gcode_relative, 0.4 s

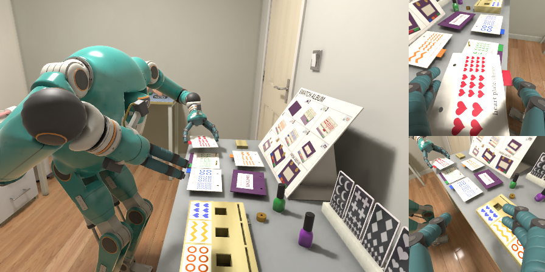R 451 -421 177, 27 78 -57, 94 -33 -1, 83, tips 0 -51 145, 12 49 147, -12 49 147. L 386 100 58, 40 -71 -57, -89 -45 -6, 117, tips 0 67 146, 12 -66 147, -12 -67 147. Base. Camera 652 -847 388, -25 92 -31, 96 27 3

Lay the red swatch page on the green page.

T1 G91 G1 X0.0 Y0.0 Z0.0 A0.0 B0.0 C0.0 S82.9
T2 G91 G1 X10.9 Y-80.5 Z-1.5 A0.0 B-0.1 C-7.6 S116.2
